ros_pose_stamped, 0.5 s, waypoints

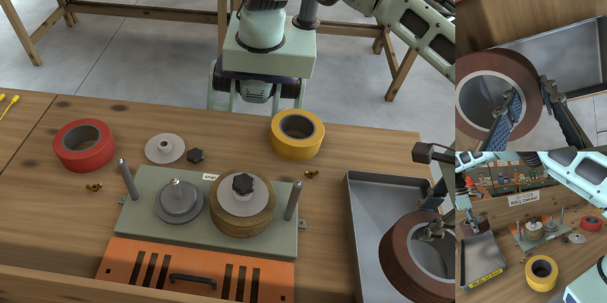R 582 354 189, -1 0 -100, -100 -1 1, 31. Base. Camera 909 30 729, -63 -9 -77, -15 99 1
pose: {position: {x: 0.5821, y: 0.3536, z: 0.1892}, orientation: {x: 0.712, y: -0.703, z: -0.002, w: 0.004}}
gripper: {position: 0.0309}
base: {forward: 0.0000, left: 0.0000, turn_left: 0.000}

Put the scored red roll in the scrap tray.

pose: {position: {x: 0.5890, y: 0.3749, z: 0.1212}, orientation: {x: 0.711, y: -0.703, z: 0.002, w: -0.007}}
gripper: {position: 0.0195}
base: {forward: -0.0001, left: 0.0001, turn_left: 0.000}
